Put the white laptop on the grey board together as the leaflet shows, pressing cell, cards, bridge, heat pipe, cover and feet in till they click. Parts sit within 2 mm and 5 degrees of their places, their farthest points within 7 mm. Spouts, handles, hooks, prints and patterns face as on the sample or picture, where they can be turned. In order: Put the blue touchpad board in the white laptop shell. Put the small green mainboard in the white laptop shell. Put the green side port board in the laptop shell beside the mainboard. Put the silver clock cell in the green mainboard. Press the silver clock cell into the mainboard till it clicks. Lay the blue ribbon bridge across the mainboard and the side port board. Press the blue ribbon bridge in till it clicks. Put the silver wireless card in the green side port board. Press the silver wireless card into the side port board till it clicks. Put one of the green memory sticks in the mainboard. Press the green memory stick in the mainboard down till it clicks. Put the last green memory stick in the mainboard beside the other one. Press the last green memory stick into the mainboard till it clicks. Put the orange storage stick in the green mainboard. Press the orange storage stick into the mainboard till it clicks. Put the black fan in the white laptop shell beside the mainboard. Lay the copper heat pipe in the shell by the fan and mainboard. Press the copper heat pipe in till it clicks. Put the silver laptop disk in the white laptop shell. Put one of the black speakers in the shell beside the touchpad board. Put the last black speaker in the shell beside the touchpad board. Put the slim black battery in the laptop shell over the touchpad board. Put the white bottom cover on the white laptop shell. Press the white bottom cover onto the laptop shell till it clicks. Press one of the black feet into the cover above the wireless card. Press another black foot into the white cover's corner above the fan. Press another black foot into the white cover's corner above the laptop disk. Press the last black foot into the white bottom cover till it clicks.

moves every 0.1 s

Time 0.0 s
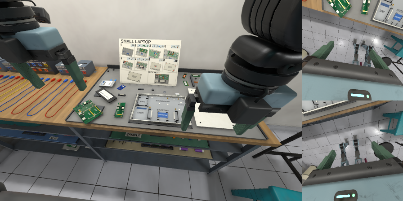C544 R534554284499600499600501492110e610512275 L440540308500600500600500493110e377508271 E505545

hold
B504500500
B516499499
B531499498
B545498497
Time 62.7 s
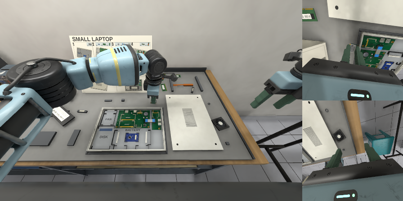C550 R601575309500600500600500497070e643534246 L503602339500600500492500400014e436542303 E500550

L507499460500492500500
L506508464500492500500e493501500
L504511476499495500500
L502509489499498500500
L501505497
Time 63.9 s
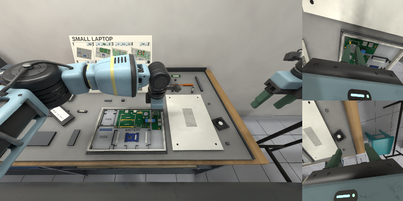C550 R601575309500600500600500497070e643534246 L505606326500600500502500400015e433543302 E500550

L500508500
L500509500
L500508500
L500506500
hold
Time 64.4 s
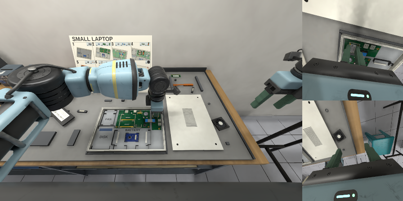C550 R601575309500600500600500497070e643534246 L505610326500600500502500400015e433545302 E500550

hold
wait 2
L500501500500500500504
hold
hold
L500499501
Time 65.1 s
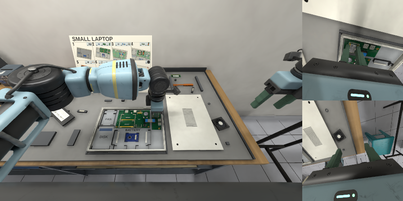C550 R601575309500600500600500497070e643534246 L505610326500600500502500400018e433545302 E500550

L500497501
L500495500
L500495499500500500481
hold
L500500500
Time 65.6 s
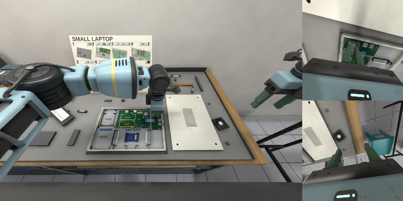C550 R601575309500600500600500497070e643534246 L505608326500600500502500400003e433544302 E500550

L500505500
L500510500
L500515500
L500519500
L500522499
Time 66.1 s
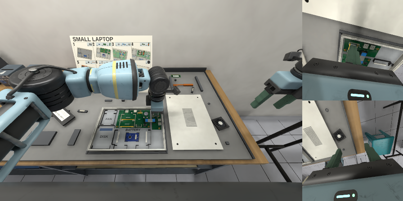C550 R601574310500600500600500497070e643534247 L505611327500600501502501400000e433546303 E500550

L499523499
L499524499
hold
L501501502500500500510
L501501502500500500505
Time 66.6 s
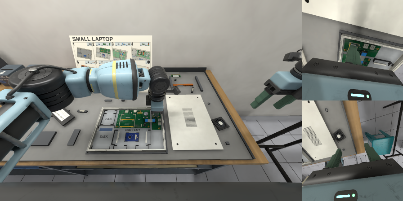C550 R601575309500600500600500497070e643534247 L505610326499600501502501400000e433546303 E500550

L501502502
hold
R500500500
L499501500
L499497500
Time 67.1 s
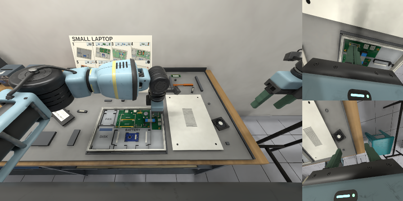C550 R601575309500600500600500497070e643534246 L505610326500600501502501400000e433546302 E500550

L499490500
L500480500
L501477500
L500483500
L500490500
